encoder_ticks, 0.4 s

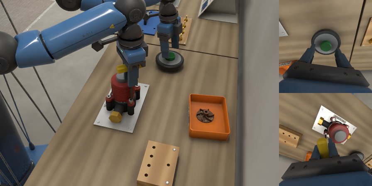R joints -41 23 84 0 -107 -3, 450 107 160, 0 0 -100, -70 71 0, 22. L joints 29 11 85 6 -89 -41, 489 412 72, 15 -3 -99, 22 98 0, 66. Torso joints 831. Base. Camera 692 -474 711, -25 67 -70, 93 36 2
1580,2311,3001,2048,829,2010,22,2372,2175,3013,2116,1035,1584,66,831,0,0,2048

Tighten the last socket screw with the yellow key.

1580,2311,3002,2047,830,1446,0,2372,2175,3013,2116,1035,1584,66,831,0,0,2048
